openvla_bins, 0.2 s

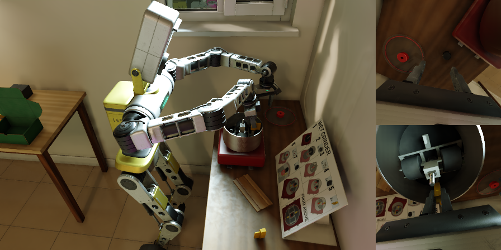R 304 -5 1252, 31 74 59, 13 -65 75, 13. L 392 -104 1410, 6 76 65, -97 19 -12, 62. Base. Camera 1012, -6 -76 -65

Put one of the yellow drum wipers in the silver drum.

128 129 129 128 128 128 0 128 128 128 128 128 128 144 128 128 128
